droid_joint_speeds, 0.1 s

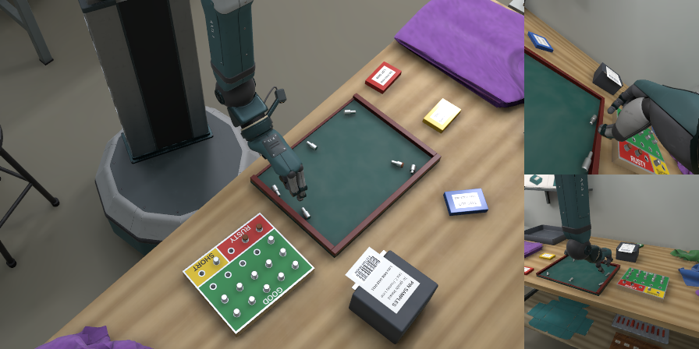R joints -13 72 106 -53 4, 594 142 73, 29 11 -95, 94 16 30, 15, tips 15 26 124, 15 68 125, 6 44 72. Torso joints 840. Camera 1164 -145 1133, -50 19 -84, 38 93 -1

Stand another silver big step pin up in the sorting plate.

[-0.44, 0.03, 0.28, -0.43, -1.51, 0.84, 0.000, 0.000, 0.000, 0.000, 0.000, 0.000, 0.000, 0.000, 0.000, 0.000]
